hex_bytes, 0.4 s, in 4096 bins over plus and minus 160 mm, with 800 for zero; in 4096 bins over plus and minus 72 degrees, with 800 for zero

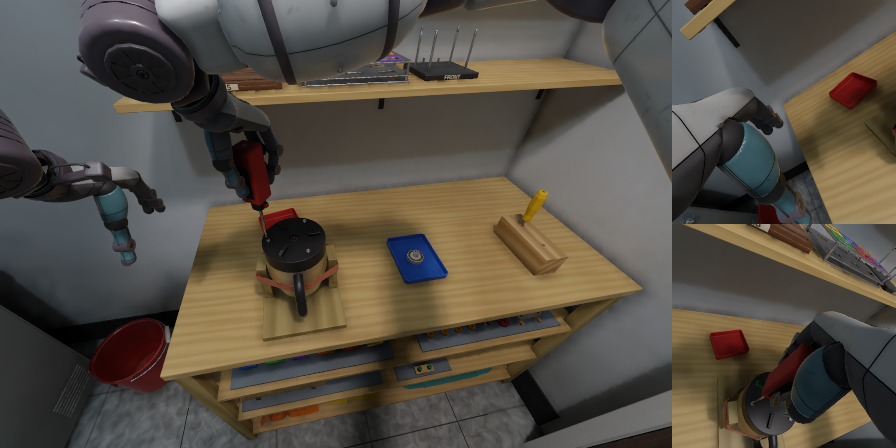R -153 256 399, -2 100 -1, 41 2 91, 36, tips 21 34 153, 29 89 154, 6 90 154. L -376 343 368, 0 100 0, 18 0 -98, 119, tips 22 14 152, 30 -130 154, 6 -130 154. Base. Head -10 42. Camera 619, 0 67 74, 100 0 0

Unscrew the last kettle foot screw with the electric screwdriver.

803804858800800800D37800800800800800800800800800800800800800800800000800800800800800800800800800800800800800800
